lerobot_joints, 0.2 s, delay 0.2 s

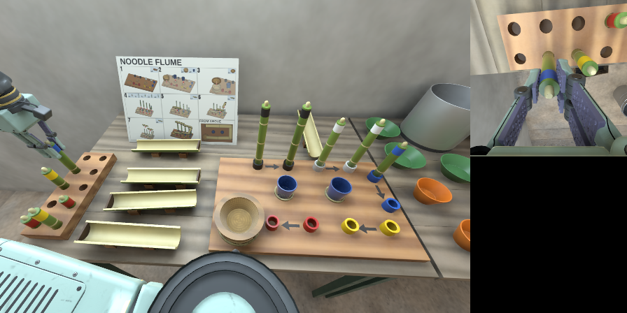R joints -76 103 82 62 81 103 118, 674 441 136, 0 0 -100, -96 26 0, 19. Torso joints 591. Base. Head -8 48. Camera 234 -11 519, 66 -9 -74, -14 -99 0
{"j1.pos": -76.5, "j2.pos": 103.4, "j3.pos": 82.4, "j4.pos": 61.9, "j5.pos": 81.3, "j6.pos": 103.1, "j7.pos": 118.0, "grip.pos": 16, "t1.pos": 591.1, "forward.pos": 0.0, "left.pos": 0.0, "turn_left.pos": 0.0, "pan.pos": -8.0, "tilt.pos": 48.1}

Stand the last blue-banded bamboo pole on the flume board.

{"j1.pos": -75.6, "j2.pos": 105.1, "j3.pos": 81.8, "j4.pos": 59.6, "j5.pos": 80.6, "j6.pos": 104.8, "j7.pos": 118.9, "grip.pos": 0, "t1.pos": 591.2, "forward.pos": 0.0, "left.pos": 0.1, "turn_left.pos": 0.0, "pan.pos": -8.0, "tilt.pos": 48.0}
